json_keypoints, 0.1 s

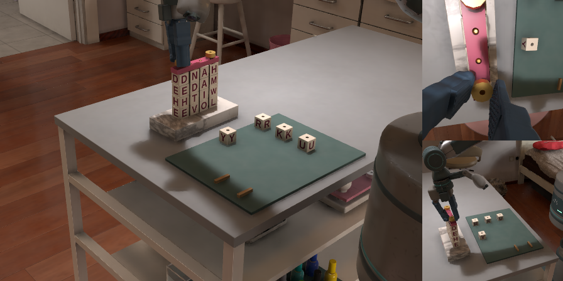R 711 90 184, -18 3 -98, -96 21 19, 24. Base. Camera -387 827 679, 70 -53 -47, -59 -81 2
{"arm": {"points": [732.5, 86.0, 302.4, 731.7, 85.5, 180.4, 689.5, 94.7, 188.6]}, "base": [0.0, 0.0, 0.000]}

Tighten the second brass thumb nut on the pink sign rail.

{"arm": {"points": [730.1, 81.8, 302.3, 726.6, 85.7, 181.2, 701.6, 108.1, 187.5]}, "base": [-0.1, 0.1, 0.000]}
